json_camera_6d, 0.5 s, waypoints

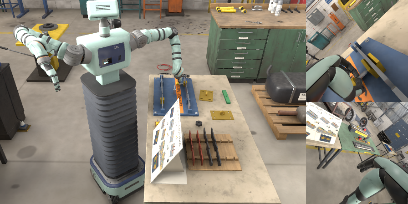R -503 -88 1385, 0 82 57, 58 46 -67, 81, tips 13 -10 103, 18 89 104, 3 90 105. L 218 -144 2200, 10 82 56, -2 57 -82, 0, tips 15 -31 90, 16 -46 91, 5 -38 53. Base. Camera 1151, 0 -82 -57
{"right": {"position": [-0.503, -0.088, 1.385], "rotation": [0.815, -0.326, 0.480, 0.580, 0.464, -0.669], "gripper": 0.081, "thumb": [0.013, -0.010, 0.103], "index": [0.018, 0.089, 0.104], "middle": [0.003, 0.090, 0.105]}, "left": {"position": [0.218, -0.144, 2.200], "rotation": [0.995, -0.070, -0.074, -0.022, 0.566, -0.824], "gripper": 0.000, "thumb": [0.015, -0.031, 0.090], "index": [0.016, -0.046, 0.091], "middle": [0.005, -0.038, 0.053]}, "base": [0.000, 0.000, 0.000]}

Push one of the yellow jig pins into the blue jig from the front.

{"right": {"position": [-0.503, -0.088, 1.385], "rotation": [0.815, -0.327, 0.479, 0.580, 0.465, -0.668], "gripper": 0.081, "thumb": [0.013, -0.010, 0.103], "index": [0.018, 0.089, 0.104], "middle": [0.003, 0.090, 0.105]}, "left": {"position": [0.237, -0.144, 2.200], "rotation": [0.994, -0.076, -0.077, -0.021, 0.566, -0.824], "gripper": 0.000, "thumb": [0.016, -0.038, 0.086], "index": [0.018, -0.039, 0.087], "middle": [0.005, -0.038, 0.052]}, "base": [0.000, 0.000, 0.000]}
